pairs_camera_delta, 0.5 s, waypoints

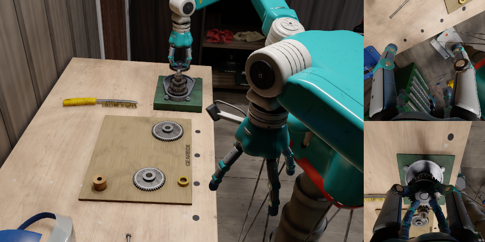R -7 -215 1329, -4 80 59, 69 45 -57, 28, tips 0 -21 122, 21 0 122, 0 21 122, -21 0 122. L 124 98 628, -4 80 59, -28 -58 76, 126, tips 0 73 123, 73 0 123, 0 -73 123, -73 0 123. Camera 1628, 5 -80 -59

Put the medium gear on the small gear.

R: position x=-2 y=+35 z=+26 rotation rx=+0.0 ry=+0.0 rz=+0.0 grip=-15 thumb thumb_x=+0 thumb_y=+21 thumb_z=-12 index index_x=-31 index_y=+0 index_z=-20 middle middle_x=+0 middle_y=-30 middle_z=-19 ring ring_x=+30 ring_y=+0 ring_z=-18 | L: position x=+0 y=+0 z=+0 rotation rx=+0.0 ry=+0.0 rz=-0.1
